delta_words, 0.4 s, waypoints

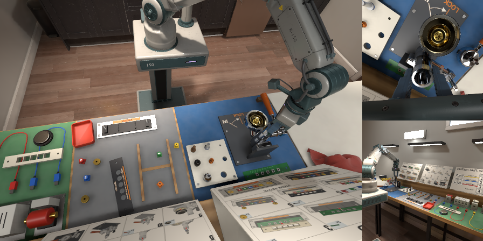R 351 514 286, 0 100 0, 64 0 77, 33. Base. Camera 707, 5 87 50, 100 -6 0

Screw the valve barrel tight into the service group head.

R up 2 away 1 cw 1 open 17
